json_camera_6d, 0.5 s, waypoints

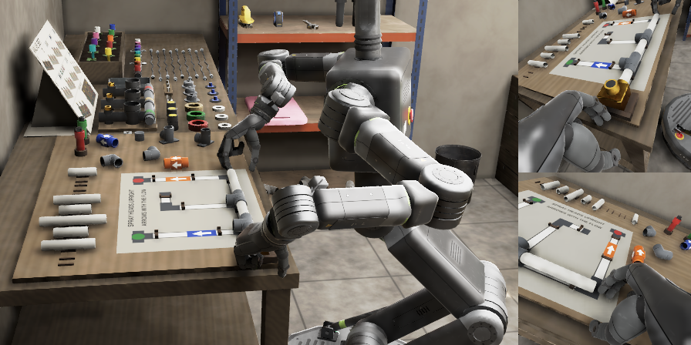R -47 -16 1814, 2 100 4, -99 3 -15, 42, tips 15 19 124, 24 75 126, 6 75 125, -10 40 66, -22 39 60. L 18 180 1351, 18 77 62, 81 24 -54, 44, tips 15 -17 124, 24 -76 125, 7 -76 125, -10 -40 66, -21 -39 60. Base. Camera 1571, 2 -92 -38
{"right": {"position": [-0.047, -0.016, 1.814], "rotation": [0.147, 0.040, -0.988, -0.989, 0.030, -0.146], "gripper": 0.042, "thumb": [0.015, 0.019, 0.124], "index": [0.024, 0.075, 0.126], "middle": [0.006, 0.075, 0.125], "ring": [-0.010, 0.040, 0.066], "little": [-0.022, 0.039, 0.060]}, "left": {"position": [0.018, 0.180, 1.351], "rotation": [0.562, -0.591, 0.578, 0.808, 0.245, -0.536], "gripper": 0.044, "thumb": [0.015, -0.017, 0.124], "index": [0.024, -0.076, 0.125], "middle": [0.007, -0.076, 0.125], "ring": [-0.010, -0.040, 0.066], "little": [-0.021, -0.039, 0.060]}, "base": [0.000, 0.000, 0.000]}

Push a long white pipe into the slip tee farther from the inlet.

{"right": {"position": [-0.043, -0.006, 1.795], "rotation": [0.153, 0.042, -0.987, -0.988, 0.040, -0.152], "gripper": 0.042, "thumb": [0.015, 0.019, 0.124], "index": [0.024, 0.075, 0.126], "middle": [0.007, 0.076, 0.125], "ring": [-0.010, 0.041, 0.066], "little": [-0.021, 0.039, 0.060]}, "left": {"position": [0.017, 0.177, 1.361], "rotation": [0.562, -0.592, 0.578, 0.808, 0.245, -0.536], "gripper": 0.044, "thumb": [0.015, -0.018, 0.124], "index": [0.024, -0.077, 0.125], "middle": [0.007, -0.076, 0.125], "ring": [-0.010, -0.040, 0.066], "little": [-0.021, -0.039, 0.060]}, "base": [0.000, 0.000, 0.000]}
